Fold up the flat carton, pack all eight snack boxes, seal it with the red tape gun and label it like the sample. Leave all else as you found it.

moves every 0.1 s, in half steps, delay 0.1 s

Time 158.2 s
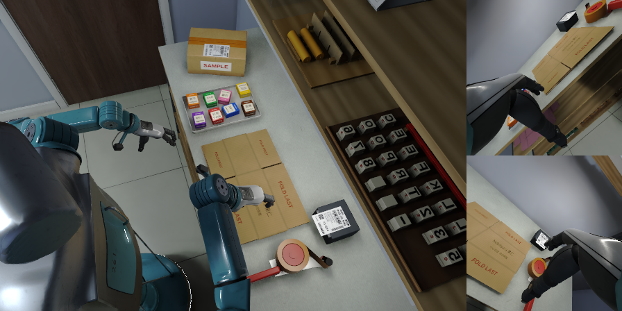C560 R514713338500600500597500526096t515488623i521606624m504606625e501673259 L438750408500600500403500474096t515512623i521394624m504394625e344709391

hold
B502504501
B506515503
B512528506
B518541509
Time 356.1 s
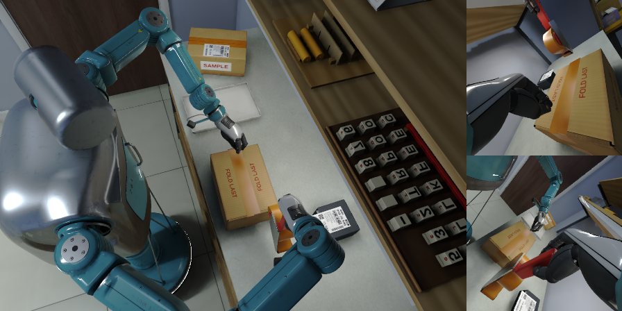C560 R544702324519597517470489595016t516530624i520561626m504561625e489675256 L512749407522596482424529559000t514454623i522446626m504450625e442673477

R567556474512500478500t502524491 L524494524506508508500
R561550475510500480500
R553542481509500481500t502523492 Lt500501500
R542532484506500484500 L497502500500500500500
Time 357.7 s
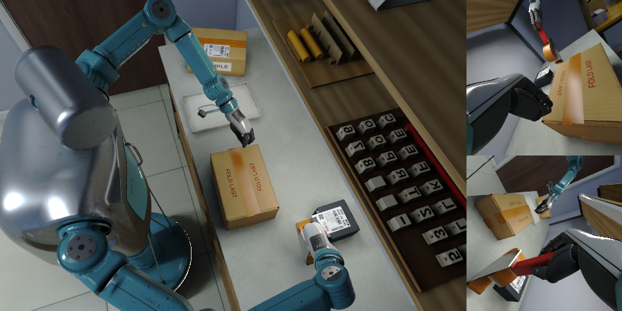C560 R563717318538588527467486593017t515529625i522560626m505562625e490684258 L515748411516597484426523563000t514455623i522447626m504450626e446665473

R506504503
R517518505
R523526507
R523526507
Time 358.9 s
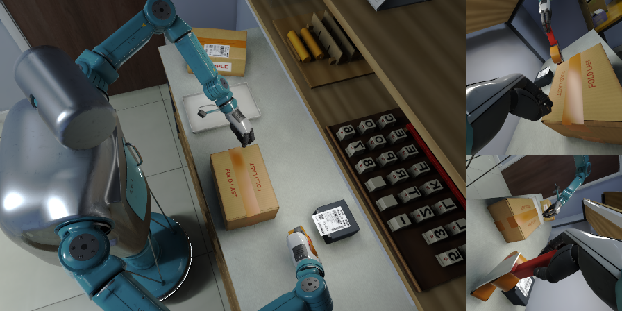C560 R550727312542586529463487592017t513529624i521560626m505562625e477688243 L515748411516597484426523563000t514455623i522447626m504450626e446665473

R411542467503494494500t506521493e429496441 Lm499500499
R415552469501494493500
R429564474501494493500
R451574480500494494500t507522493i499483493m500491497
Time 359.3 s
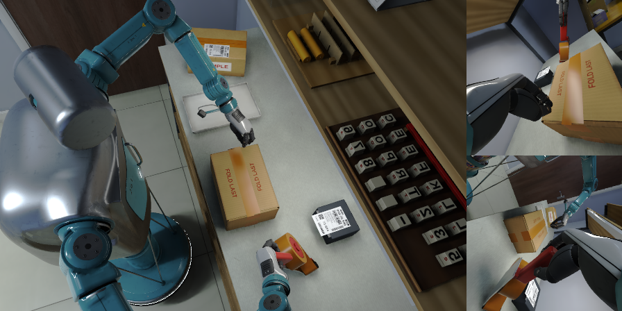C560 R532736305546583531459489591017t513530624i521560626m504563625e462687232 L515748411516597484426523563000t514455623i522447626m503450625e446665472

R471582487498494493500t508524492i499482492
R485588492498494493500m501490496 Lt501501500m501500500
R494592495498494493500t509524492m501490496
R500594497498496493500
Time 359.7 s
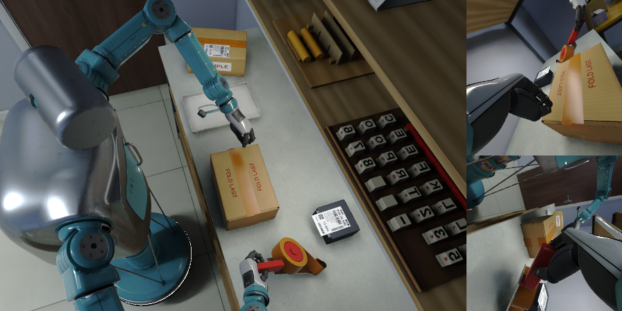C560 R526754303550580532455493589017t512530624i520560626m504563625e460692231 L515748411516597484426523563000t514455622i522447626m503450625e446665473

R500592497497498492500t509525491i500481492 Lm500501500
R497586497498498493500e512534516 Li500501500
R494576497497498494500
R494564497497498494500
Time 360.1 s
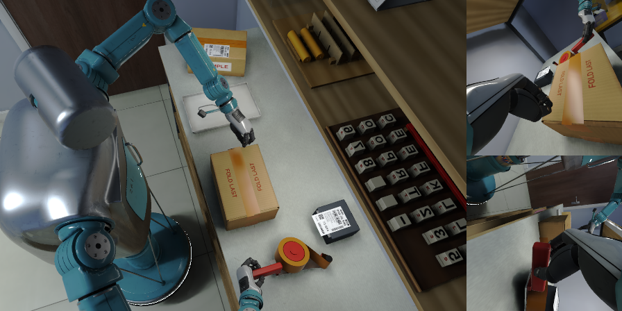C560 R526772302555577532453498588017t515529624i522560626m505562625e462699235 L515748411516597484426523563000t514456622i522447626m504450625e446665472

R496548496t502513497i498490497m500496499
R499522499t497501500i499500500m500502501
R500504500t496500500i500501500m500504501
Rt497499500i501502500m500504501 Li500502499
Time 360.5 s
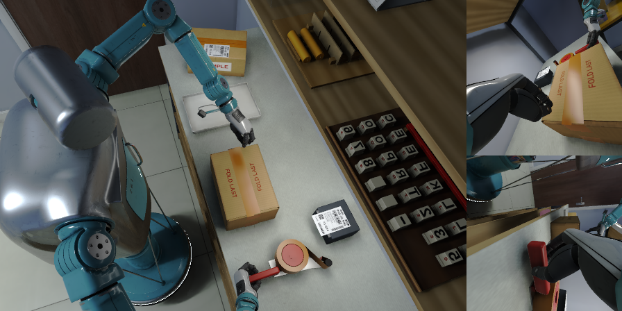C560 R526780302556577531452500588019t517527625i521562626m505561624e462702236 L515748411516597484426523563000t514456622i522447626m503450625e446665473

Rt498499499m500504500
Rt498498499i500502499m500504500
Rt499493499i500511499m500509500 Lm501501499
Rt500492499i499511499
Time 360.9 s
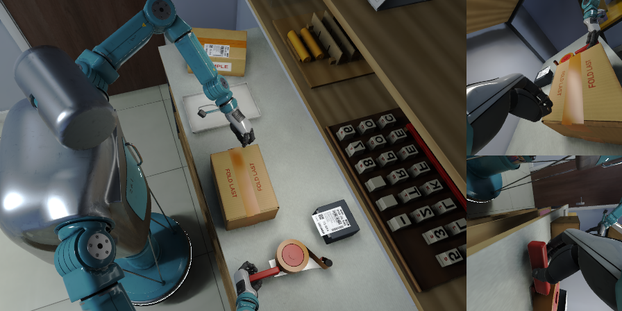C560 R526780302556577531452500588025t514525624i522564626m505566625e463702236 L515748411516597484426523563000t514456622i522447626m504450625e446665473

Rt501495500i499508500
Rt501499500
R494494497t501498500i500503500m500504500
R485480492t500498500
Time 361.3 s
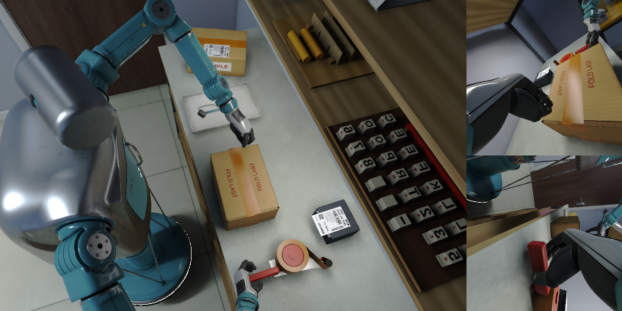C560 R525780302556577531452500588039t515520624i521574625m505573625e462702236 L515748411516597484426523563000t515456622i522447626m504450625e446665473

R477456487504506501500t500501500i500499500m499500500
R471430482513516504500t501511499i500493500m500496500
R474422484520526508500t500502500i500499500m500499500
R485430492524532509500t500501500i500499500m500499500
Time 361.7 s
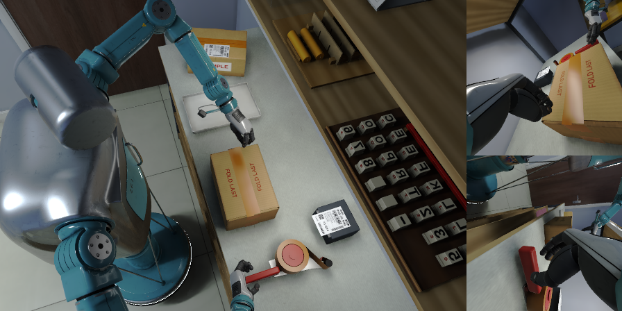C560 R520769299557576531459494591034t516523624i521572625m504573625e455693229 L515748411516597484426523563000t515456622i522447626m504450625e446665472

R496438499527532509500t501512497i500491498m500495499
R499452501524526506500t500501500i500497500m500498500
R500468503517518505500t500507499i500495499m500498500
R500480503513514504500t501515496i500490498m500494499
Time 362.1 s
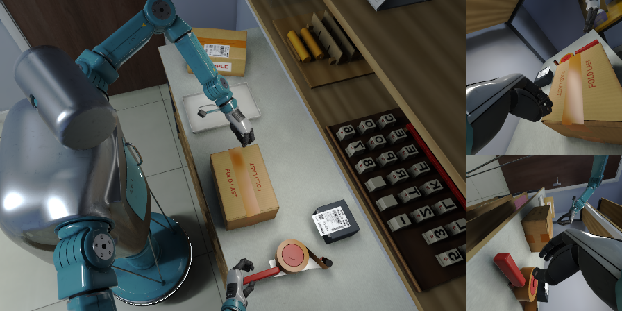C560 R519758298559574532480476595025t516529623i521567625m504570625e449688226 L515748411516597484426523563000t515456622i522447626m504450625e446665473

R501482501511512502500t499496502i500502501m500500501
R500482500509512502500t499492502
R503480500509512502500m500503501
R503482500509512502500
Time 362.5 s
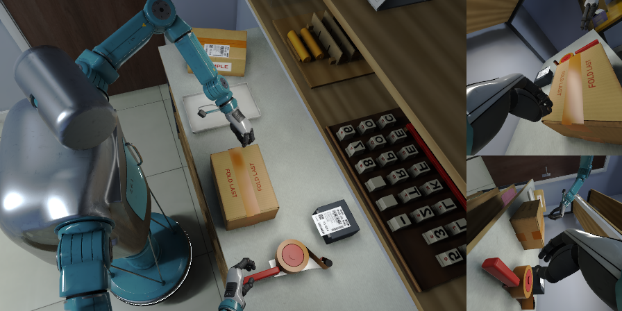C560 R519753299560573532489469594027t515527624i521568625m504570625e444690225 L515748411516597484426523563000t515456622i522447626m504450625e446665473

R503482500511512502500t500498500
R503482503511512502500
R524480519520524505500e482542505
R549480539532538510500e494574519
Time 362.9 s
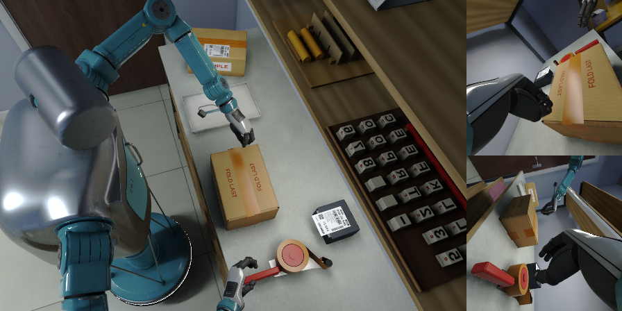C560 R520750299562572532499461592031t515524624i521569626m504570625e440694225 L515748411516597484426523563000t515456622i522447626m504450625e446665472

R569488555536544511500e516592533
R578502566533542511500
R584508571534540510500
R585510573534540510500e564574566
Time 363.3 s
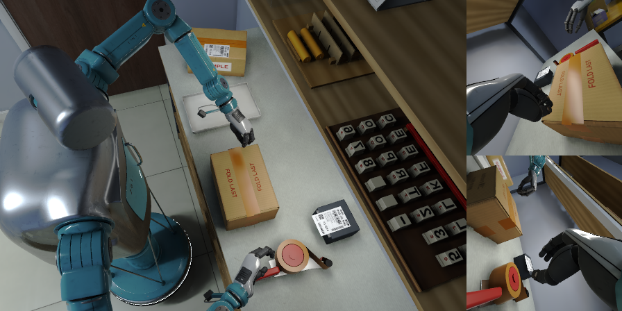C560 R535748311565570530529441575031t515524624i521569626m504570625e447713234 L515748411516597484426523563000t515456622i522447626m504450625e446665472

R585510573533542511500
R587506574533542508500
R587510574533540511500
R585514573533540511500
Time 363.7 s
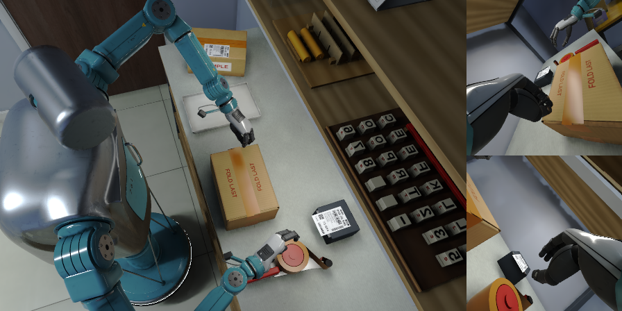C560 R553750326569568527552428547031t515524624i521569626m504570625e460727252 L515748411516597484426523563000t515456622i522447626m504450625e446665472

R582524561526532507500
R576536547517522505500e525548615
R561542531507512504500e517532594
R546542521501506501500e512520573
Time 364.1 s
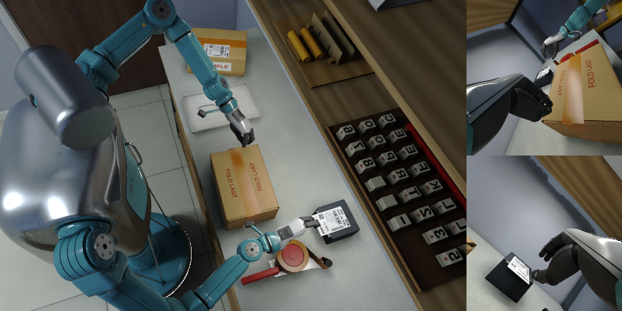C560 R570755338570567525563426522031t515524624i521569626m504570625e467737275 L515748411516597484426523563000t515456622i522447626m504450625e446665472

R527530509
hold
hold
hold
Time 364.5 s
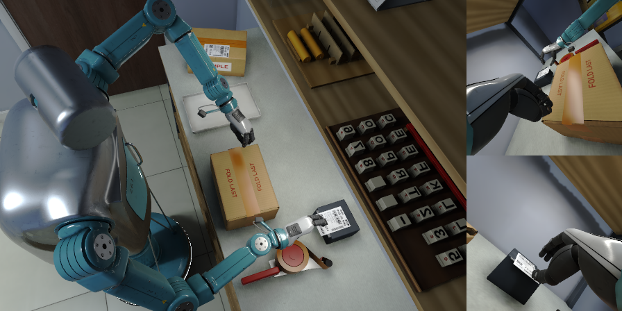C560 R575760340570567524563426522031t515524624i521569626m504570625e468738280 L515748411516597484426523563000t515456622i522447626m504450625e446665472

R500502500
hold
R501506501
R504522501
R509536502
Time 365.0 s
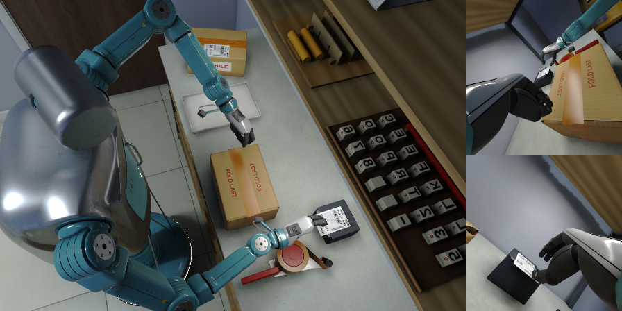C560 R575761340570567524563426522031t515524624i521569626m504570625e467739282 L515748411516597484426523563000t515456622i522447626m504450625e446665472

R516538506
R522532506
R526520507e491510592
R520512508e493504594
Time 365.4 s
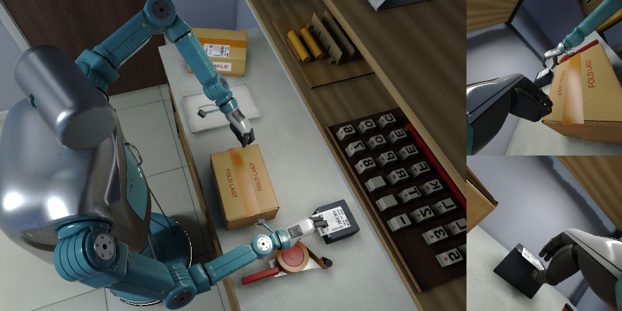C560 R579768341570567524563426522031t515524624i521569626m504570625e465741297 L515748411516597484426523563000t515456622i522447626m504450625e446665472

R509508508
hold
hold
Rt500505500i500495500m500495500
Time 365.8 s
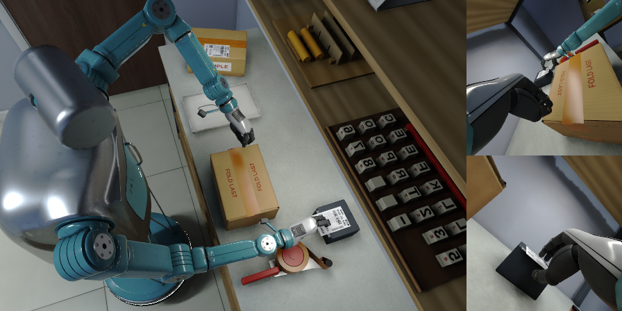C560 R581769342570567524564426522031t515524624i521569626m504570625e465741305 L515748411516597484426523563000t515456622i522447626m504450625e446665472

Ri500494500
Rt500505500i500494500m500495500
Rt500504500i500494500m500495500 Lm499500500
Rt500504500i500494500m500495500
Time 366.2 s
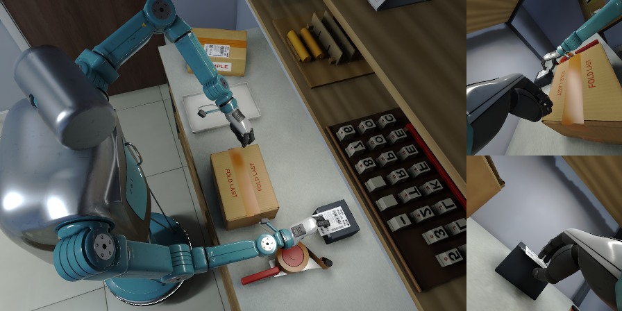C560 R581769342570567524564426522021t515529624i521564626m504565625e465741305 L515748411516597484426523563000t515456622i522447626m504450625e446665472

Rt500504500i500494500m500495500
Rt500504500i500494500m500495500
Rt500504500i500494500m500495500 Lm501501500
Rt500504500i500493500m500495500
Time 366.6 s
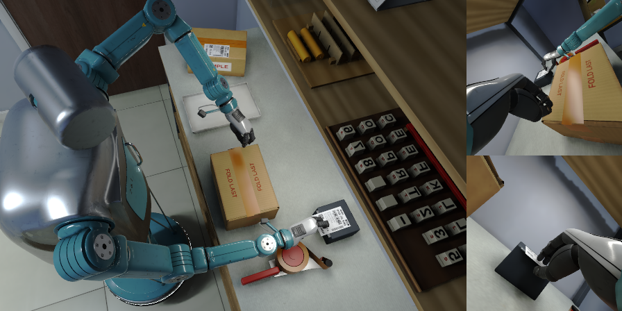C560 R581769342570567524564426522010t515533624i521557626m504559625e465741304 L515748411516597484426523563000t515456622i522447626m503450625e446665472

Rt500505500i500495500m500495500
Rt500500499i500499499m500495500 Li499502499
Rt500503499i500495498m500499499
Rt501508497i499492497m500498498
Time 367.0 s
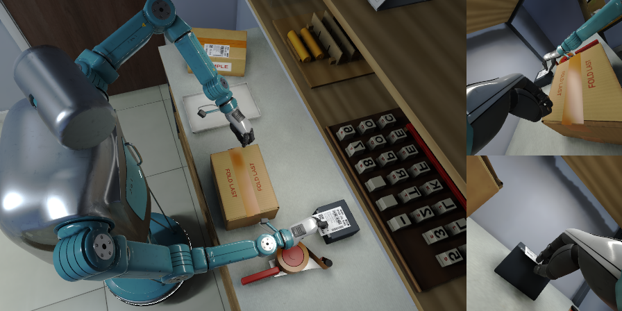C560 R581768342570567524563426522006t515533625i521553626m504555626e465741304 L515748411516597484426523563000t515456623i522447625m504450625e446665472

Rt501515496i499491497m500497498
Rt502517495i499491497
Rm500497499
Rt502514495i499490496
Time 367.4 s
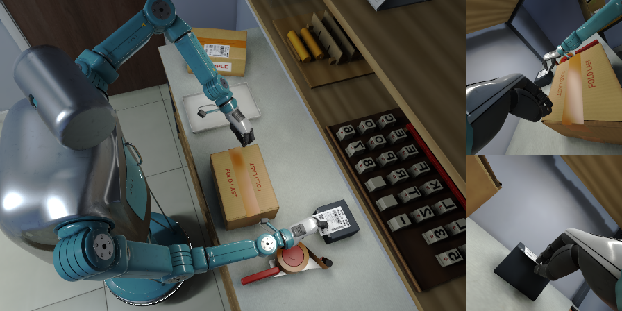C560 R581768342571567524563425521002t515536624i521552626m504554625e465741304 L515748411516597484426523563000t515456623i522447625m504450625e446665472

Rt501512496m500496498
hold
R504496498500500500500 Li500501500
R504482498e517492443
